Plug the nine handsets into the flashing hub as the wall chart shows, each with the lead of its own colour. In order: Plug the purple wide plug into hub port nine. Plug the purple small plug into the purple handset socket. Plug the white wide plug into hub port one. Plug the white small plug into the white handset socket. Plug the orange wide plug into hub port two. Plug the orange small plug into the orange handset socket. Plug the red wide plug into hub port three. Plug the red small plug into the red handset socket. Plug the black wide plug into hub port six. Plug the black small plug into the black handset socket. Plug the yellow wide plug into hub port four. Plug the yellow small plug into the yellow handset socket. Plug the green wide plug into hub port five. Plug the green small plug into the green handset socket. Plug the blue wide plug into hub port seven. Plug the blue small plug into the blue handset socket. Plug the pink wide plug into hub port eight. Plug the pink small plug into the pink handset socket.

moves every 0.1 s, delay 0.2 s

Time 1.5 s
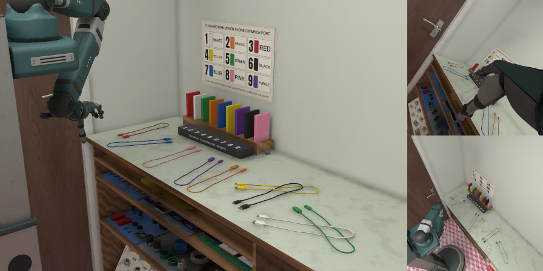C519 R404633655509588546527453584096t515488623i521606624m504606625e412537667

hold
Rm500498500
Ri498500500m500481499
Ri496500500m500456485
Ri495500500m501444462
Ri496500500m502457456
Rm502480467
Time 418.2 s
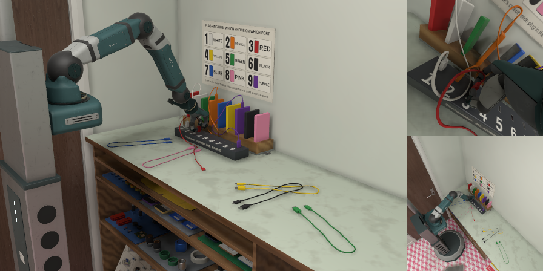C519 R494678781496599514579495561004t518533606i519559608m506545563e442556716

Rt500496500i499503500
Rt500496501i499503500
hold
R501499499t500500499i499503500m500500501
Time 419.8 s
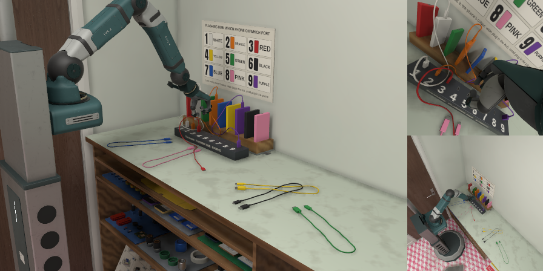C519 R496656761499599511581495558007t517531606i518563608m506543574e439533703

R503501447497506500500
R503505447497507500500
R503512449498507499500
R503518451498507499500
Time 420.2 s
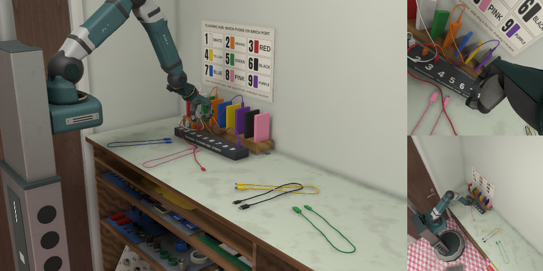C519 R497656736501600508587495549007t517531606i518563608m506543574e441526691

R503523452498507500500
R503526453498507500500
R503527453498507500500
R503527454498507500500
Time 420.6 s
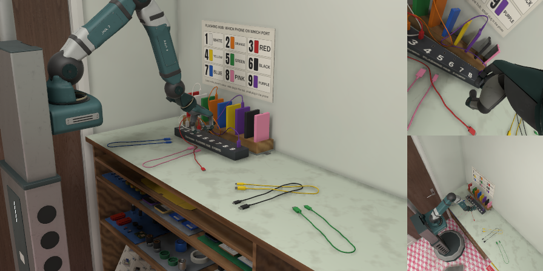C519 R498664716502600505592496540007t517531606i518563608m506543574e448530685

R503524458498507500500
R502521462498507499500
R501517468499506499500
R501514476499504500500
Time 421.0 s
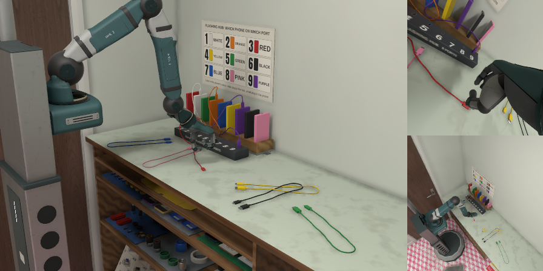C519 R499674700503600502595497531007t517531606i518563608m506543574e455536680

R501508486499502500500
hold
hold
hold
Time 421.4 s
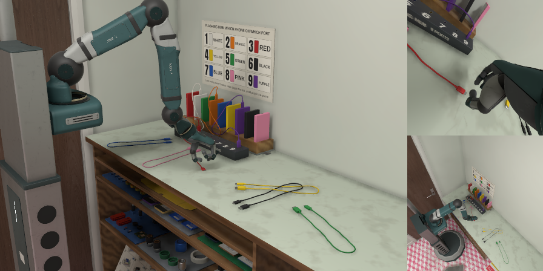C519 R500680690503600501597496525007t517531606i518563608m506543574e459541675

hold
R499508506500499502500
R497516512499497504500
R496519513499496504500
R497516510
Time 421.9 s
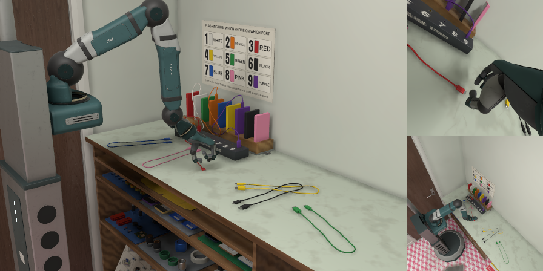C519 R500681690503600501597497526007t517531606i518563608m506543574e460542676

R498513506500499501500
R499510503500499501500
R499508501
R500507500
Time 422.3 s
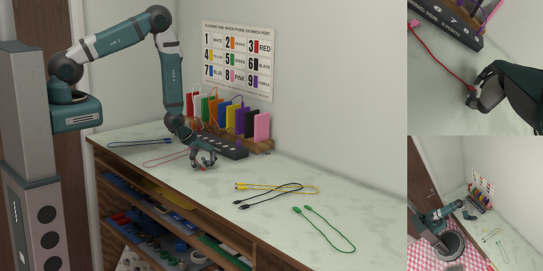C519 R498688694499600500596501529007t517531606i518563608m506543574e462548679

R500504500
hold
Rt500504500i500497501
hold
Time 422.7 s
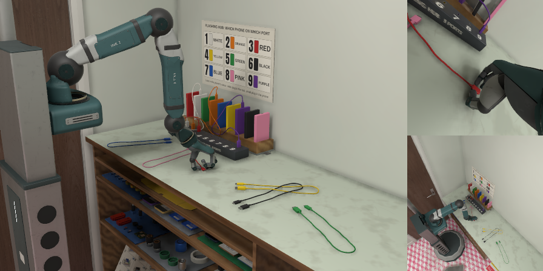C519 R498690695499600500596501529007t517531606i518562606m506543574e463550680

hold
Rt500503500i500496501
hold
Rt500498500i500501501
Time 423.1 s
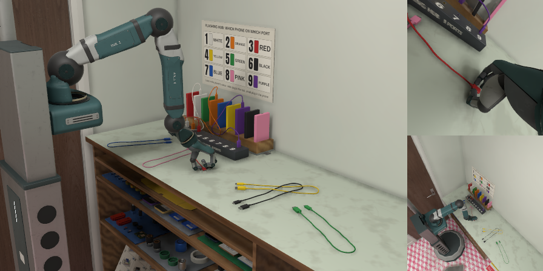C519 R498690695499600500596501529003t517534606i518560607m506543574e463550680

Rt500500499i500499500m500500499
Ri500498499m500500497
Rt501502499
R499502499t501502499m500500497
R499500499m500500497
Ri500498500m500500497
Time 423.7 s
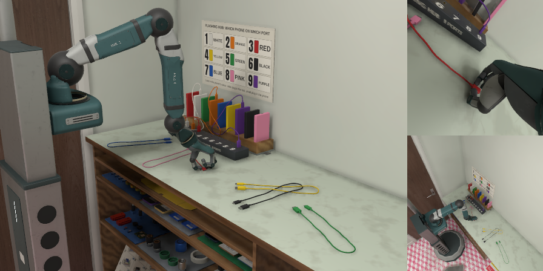C519 R498690695499600500596501529002t518534606i518559606m506543571e463550680

Rt500502499m500500497
R500499500m500500497
R500498500m500500497
R500496500i501497499
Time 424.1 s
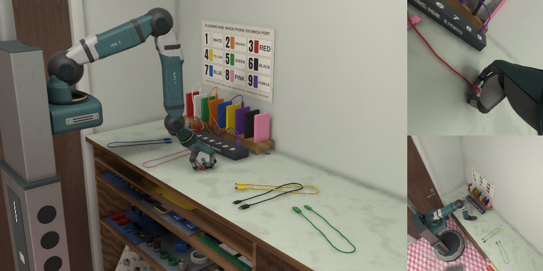C519 R498690695498600499596502529001t518535605i518559607m506544568e462550680

Rm500501498
hold
R500499500t500503499
hold
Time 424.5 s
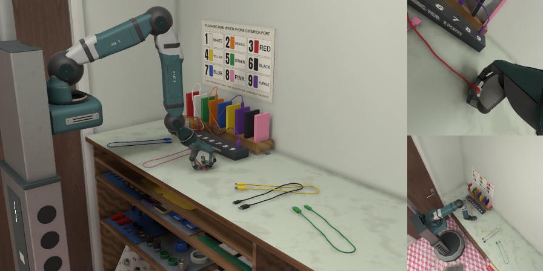C519 R498689695498600499596502530002t518535605i519559607m506544565e462548680

hold
hold
R505491503t500505498i500495498
R510482506500499500500t501507497i501493497
R514477508m500500499
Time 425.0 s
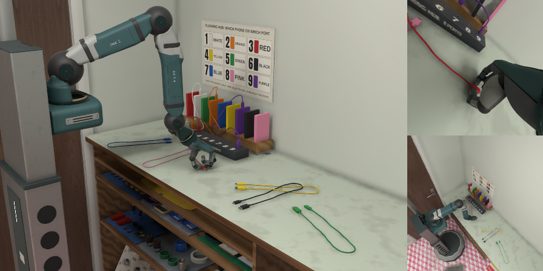C519 R498689695498600499596502530002t518535606i519559607m506545565e462548680

R517479509499498499500
R523483510498496499500t501508497
R528488511497495498500m500501499
R531491511497494497500
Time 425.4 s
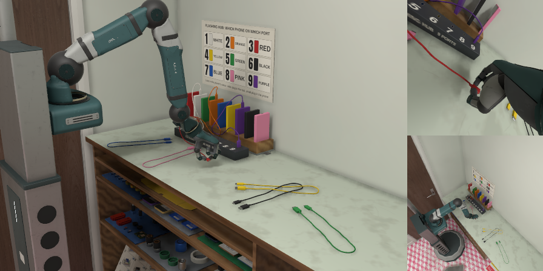C519 R504680698499600499595501531002t518535606i519558607m506545564e459542679

R531493511497494496500
R531494511497494496500
R530496512496493496500
R527497514496492496500
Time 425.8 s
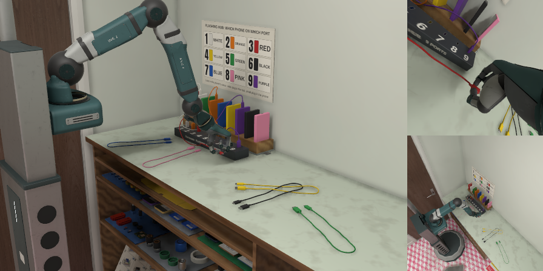C519 R517676702503600494592500539002t518535606i519558608m506545563e458542680

R524499516496492496500
R520500517496491495500
R517501517496491495500
R516502517496491495500
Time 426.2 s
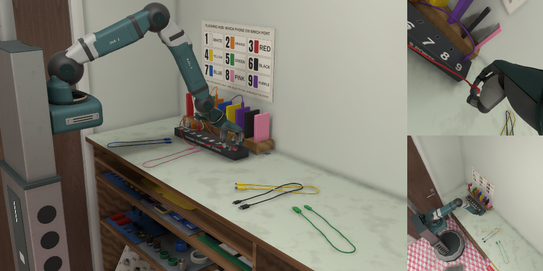C519 R530675709510599488586497551002t518535606i519558608m506546563e460547683

R514502516496492496500
R508502510498495497500
hold
hold
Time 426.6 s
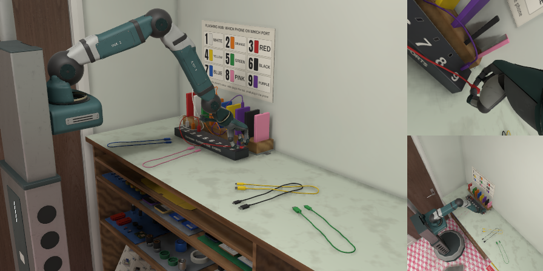C519 R536676715517597484579496561002t518535606i519558608m506546563e461551685

R499500500500500500500
R500501500
R500506499
R500512498
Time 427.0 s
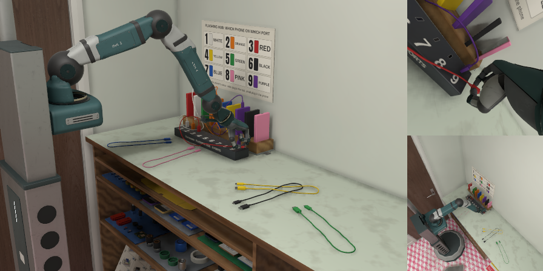C519 R537676716519597484579495562002t518535606i519558608m506546563e461552686

R500514499
R500512500
R499511500t501506497
R499511500
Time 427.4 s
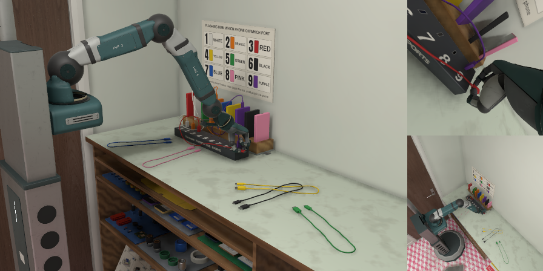C519 R537680716519597484579495562002t518535606i519559608m506546563e462555686

hold
R501501499
R501493499
R501485499
